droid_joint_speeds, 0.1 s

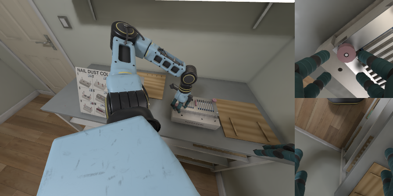R joints 108 22 -87 99 108 -97 -12, 411 -21 275, 0 0 -100, 0 100 0, 112, tips 19 -66 131, 19 66 131, -19 66 131, -19 -66 131. L joints -10 108 -7 125 98 -62 -126, 366 347 99, 3 -8 -100, 94 35 0, 38, tips 19 27 131, 19 -27 131, -19 -27 131, -19 27 131. Torso joints 701. Base. Head 72 49. Camera 77 76 578, 20 63 -75, 95 -30 0

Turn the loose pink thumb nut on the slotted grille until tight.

[0.01, 0.00, 0.01, -0.01, 0.01, -0.01, 0.00, 0.00, 0.000, 0.000, 0.000, 0.000, 0.000, 0.000, 0.000, 0.000, 0.000, 0.000, 0.000, 0.000, 0.01, 0.06, -0.01, 0.00, 0.03, 0.04, 0.36, 0.82, 0.000, -0.060, 0.000, 0.000, 0.060, 0.000, 0.000, 0.060, 0.000, 0.000, -0.060, 0.000, -0.008, 0.000, 0.000, 0.00, 0.00, 0.00]
